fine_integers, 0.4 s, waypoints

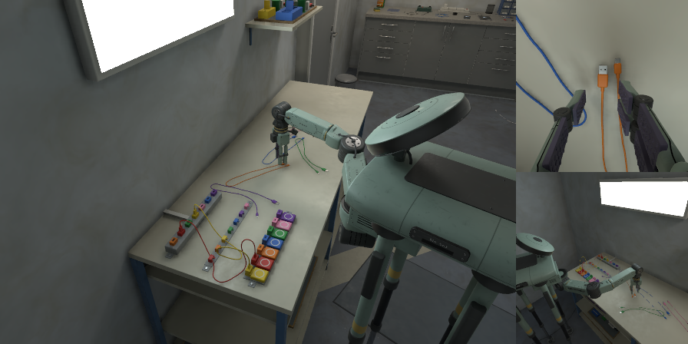R 776 -309 903, 0 -1 -100, -89 46 0, 43. Base. Camera -64 833 1810, 53 -62 -57, -76 -65 -1
77635,-30907,90342,16272,-26861,87,4282,0,0,0

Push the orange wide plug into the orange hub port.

78889,-29326,88661,16153,-26939,81,2483,1,-9,0
